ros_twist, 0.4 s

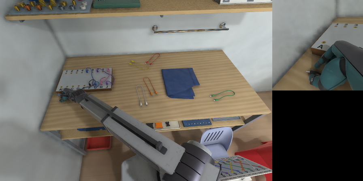R 558 644 852, -15 71 -69, 98 19 -3, 5, tips 15 31 122, 15 64 123, 6 36 87, -9 31 79, -18 32 70. Base. Head -5 53. Camera 27 167 1606, 60 -5 -80, -8 -100 0

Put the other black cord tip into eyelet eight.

twist: {linear: {x: -0.003, y: 0.011, z: -0.019}, angular: {x: 0.00, y: 0.00, z: 0.00}}
gripper: {position: 0.004}
thumb: {thumb_x: 0.000, thumb_y: 0.000, thumb_z: 0.000}
index: {index_x: 0.000, index_y: 0.000, index_z: 0.000}
middle: {middle_x: 0.000, middle_y: 0.000, middle_z: 0.000}
ring: {ring_x: 0.000, ring_y: 0.000, ring_z: 0.000}
little: {little_x: 0.000, little_y: 0.000, little_z: 0.000}
cmd_vel: {linear: {x: 0.000, y: 0.000}, angular: {z: 0.000}}
head: {pan: 0.00, tilt: 0.00}
